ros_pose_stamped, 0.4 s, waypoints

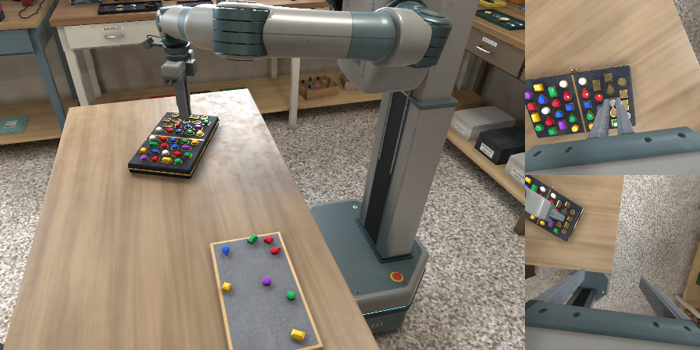R 460 -249 258, 0 0 -100, 0 -100 0, 128. L 615 -7 60, 0 0 -100, -37 -93 0, 14. Base. Camera 616 1064 629, -17 -78 -60, -98 21 0
right_pose: {position: {x: 0.4597, y: -0.2493, z: 0.2583}, orientation: {x: -1.000, y: 0.000, z: 0.001, w: 0.000}}
right_gripper: {position: 0.1280}
left_pose: {position: {x: 0.6145, y: -0.0069, z: 0.0597}, orientation: {x: -0.982, y: 0.190, z: 0.002, w: 0.000}}
left_gripper: {position: 0.0142}
base: {forward: 0.0000, left: 0.0000, turn_left: 0.000}

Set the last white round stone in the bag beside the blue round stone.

right_pose: {position: {x: 0.4595, y: -0.2494, z: 0.2583}, orientation: {x: -1.000, y: 0.000, z: 0.001, w: 0.001}}
left_pose: {position: {x: 0.6142, y: -0.0047, z: 0.0587}, orientation: {x: -0.982, y: 0.190, z: 0.001, w: 0.000}}
left_gripper: {position: 0.0000}
